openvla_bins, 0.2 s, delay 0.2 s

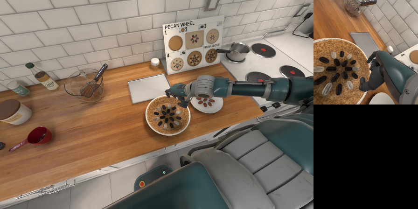R 94 -20 648, -1 51 86, -74 -59 33, 33, tips 15 14 112, 15 82 115, 6 43 74, -10 40 67, -22 39 60. Base. Head -24 58. Camera 616, 0 -52 -85

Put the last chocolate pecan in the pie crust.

132 122 117 128 128 128 129 128 128 128 127 131 129 128 128 128 128 128 128 128 128 128 128 128 128 128 128
